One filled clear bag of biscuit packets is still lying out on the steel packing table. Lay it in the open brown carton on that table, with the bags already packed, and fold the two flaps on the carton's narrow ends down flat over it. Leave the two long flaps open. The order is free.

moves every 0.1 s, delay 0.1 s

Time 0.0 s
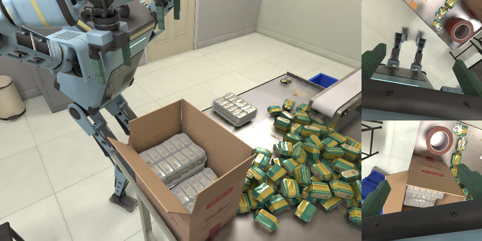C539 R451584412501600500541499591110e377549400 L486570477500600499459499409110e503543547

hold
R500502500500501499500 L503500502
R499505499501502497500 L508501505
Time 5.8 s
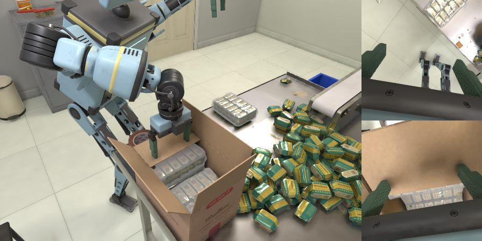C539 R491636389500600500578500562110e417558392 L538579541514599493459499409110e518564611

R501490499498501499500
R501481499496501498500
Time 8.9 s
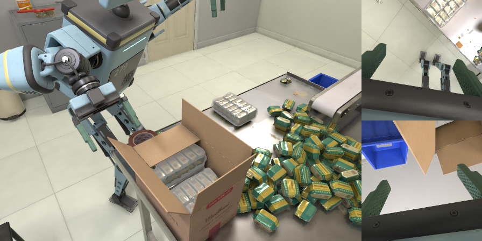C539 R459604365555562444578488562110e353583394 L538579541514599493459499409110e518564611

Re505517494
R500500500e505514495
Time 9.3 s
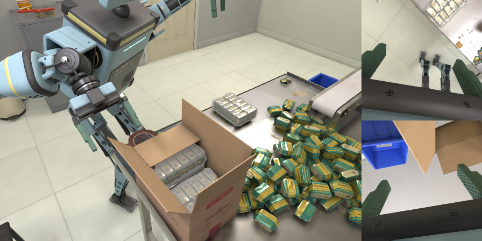C539 R459604365555562444578488562110e355590392 L538579541514599493459499409110e518564611

Re505512496
hold
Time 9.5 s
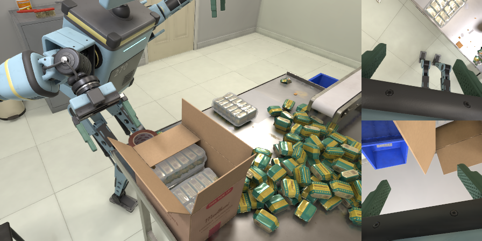C539 R459604365555562444578488562110e355593391 L538579541514599493459499409110e518564611

Re502507498
Re504509497
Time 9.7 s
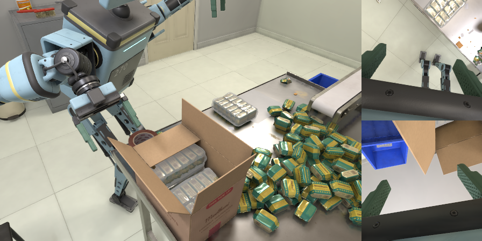C539 R459604365555562444578488562110e356595390 L538579541514599493459499409110e518564611

Re504509497
Re504508497
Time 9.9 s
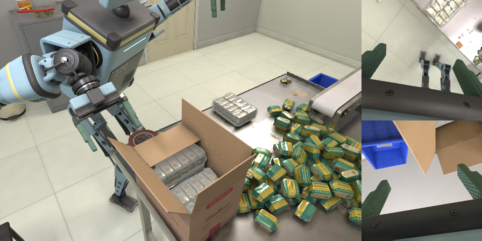C539 R459604365555562444578488562110e357597390 L538579541514599493459499409110e518564610

hold
Re503507498 Le500500500
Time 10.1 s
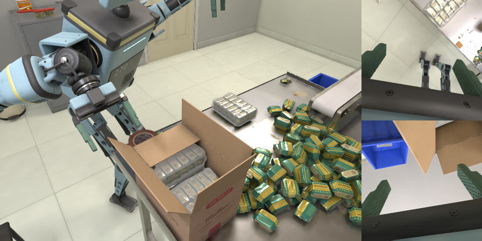C539 R459604365555562444578488562110e358599389 L538579541514599493459499409110e518564610

hold
Re504507498 Le500500500
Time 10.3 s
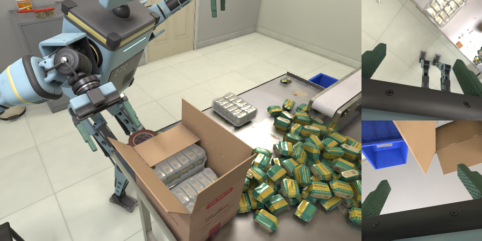C539 R459604365555562444578488562110e358600389 L538579541514599493459499409110e518564610

hold
Re504507498 Le500500500
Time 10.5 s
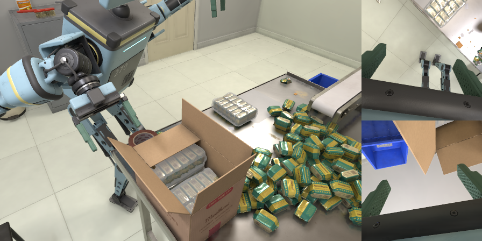C539 R459604365555562444578488562110e359601389 L538579541514599493459499409110e518564610

hold
Re503506498 Le500500500
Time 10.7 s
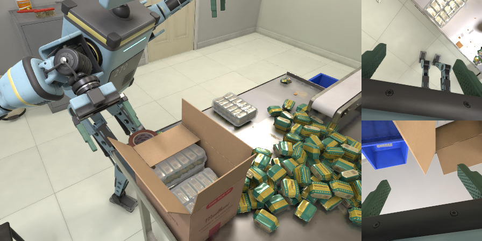C539 R459604365555562444578488562110e359603388 L538579541514599493459499409110e518564610

hold
hold
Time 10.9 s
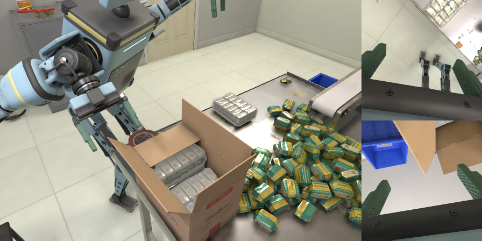C539 R459604365555562444578488562110e360604388 L538579541514599493459499409110e518564611

hold
R505499504501500501500
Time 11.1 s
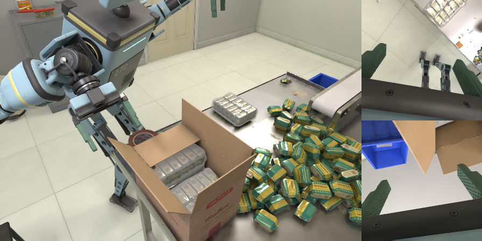C539 R459604365555562444578488562110e360604388 L538579541514599493459499409110e518564611

R512498509503500503500
R522498517506500506500
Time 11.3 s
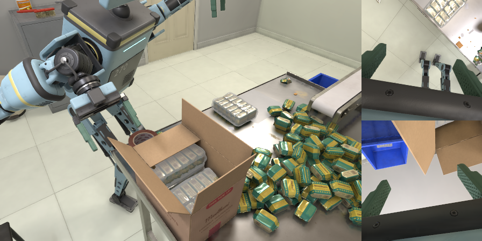C539 R460604366554563444578488562110e361604388 L538579541514599493459499409110e518564611

R531497523509499508500
R539496529512499510500
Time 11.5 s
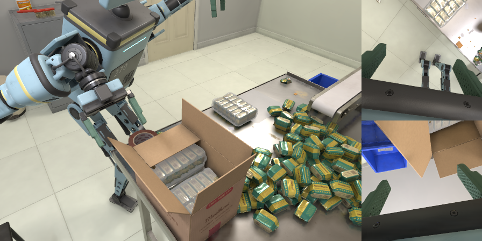C539 R464604369552567447578489561110e367599385 L538579541514599493459499409110e518564611

R545495534514499511500
R547495536514498512500
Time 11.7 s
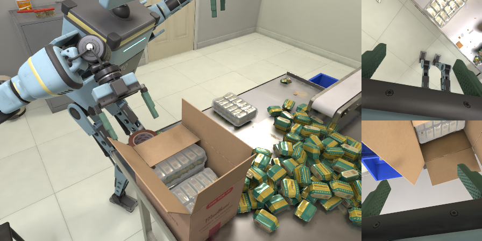C539 R472603376547575453578489561110e378592382 L538579541514599493459499409110e518564610

R547495537513498511500
R545496539512498509500
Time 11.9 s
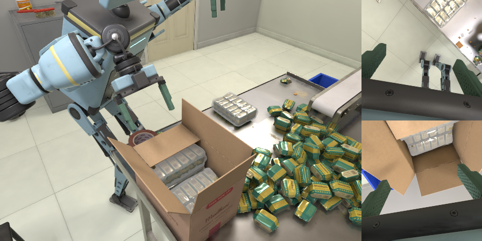C539 R482601384540584462579490561110e393584380 L538579541514599493459499409110e518564610

R545497541512497507500
R545498544511497505500e553482514
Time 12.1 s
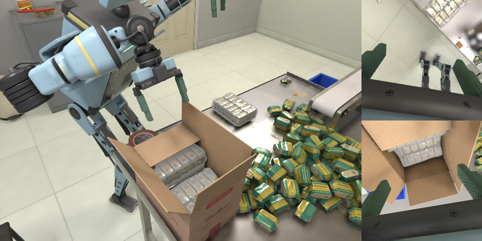C539 R492600392534590471579490561110e406579382 L538579541514599493459499409110e518564610

R544499545510497504500e549485517
R543500546510496503500e548490519
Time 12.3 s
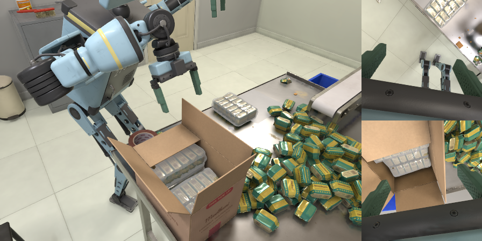C539 R502600402530593480578489562110e418575385 L538579541514599493459499409110e518564611

R541503546509496502500e546494521
R538504548508496501500e542496522
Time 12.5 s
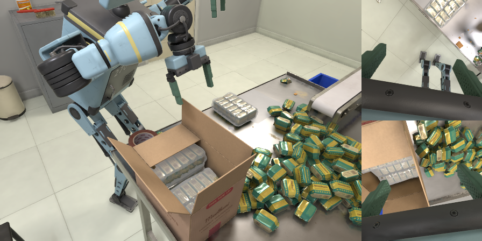C539 R511600412527595487576486563110e429573389 L538579541514599493459499409110e518564610

R534508550507497501500e539498523
R529511552505498499500e534500522
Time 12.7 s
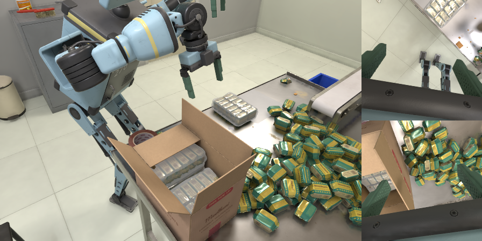C539 R519601423526596494575484564110e438572395 L538579541514599493459499409110e518564610

R524515554503498498500e531502522
R521518555502499498500e528503522
